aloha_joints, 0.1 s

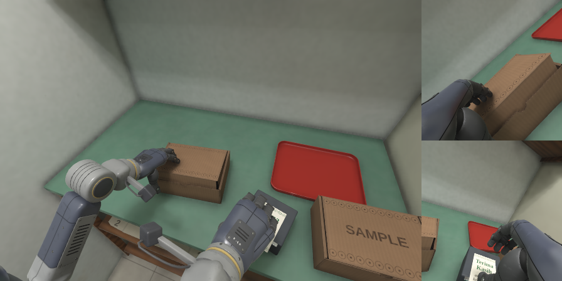R joints -42 25 -32 122 -59 -115 59, 368 18 1006, 49 7 -87, 82 -37 43, 44, tips 15 17 125, 21 76 125, 4 76 125, -12 77 122, -28 78 110. L joints 87 30 -74 126 34 -77 4, 450 272 929, 25 -3 -97, -96 9 -25, 90, tips 15 5 125, 21 -100 125, 4 -99 125, -12 -99 122, -28 -98 106. Torso joints 547. Base. Camera 179 -17 1411, 65 31 -69, 38 -92 -6
[1.512, 0.522, -1.293, 2.194, 0.587, -1.339, 0.071, 0.94, 0.015, 0.005, 0.125, 0.021, -0.100, 0.125, 0.004, -0.099, 0.125, -0.012, -0.099, 0.122, -0.028, -0.098, 0.106, -0.735, 0.436, -0.560, 2.122, -1.025, -2.012, 1.021, 0.46, 0.015, 0.017, 0.125, 0.021, 0.076, 0.125, 0.004, 0.076, 0.125, -0.012, 0.077, 0.122, -0.028, 0.078, 0.110, 0.547, 0.000, 0.000, 0.000]

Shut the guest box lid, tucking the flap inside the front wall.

[1.465, 0.561, -1.280, 2.175, 0.596, -1.407, 0.111, 0.92, 0.015, 0.005, 0.125, 0.021, -0.097, 0.125, 0.004, -0.098, 0.125, -0.012, -0.099, 0.122, -0.028, -0.099, 0.106, -1.055, 0.342, -0.390, 2.134, -1.276, -2.008, 0.915, 0.46, 0.015, 0.017, 0.125, 0.021, 0.076, 0.125, 0.005, 0.076, 0.125, -0.012, 0.077, 0.122, -0.027, 0.078, 0.110, 0.546, 0.000, 0.000, 0.000]
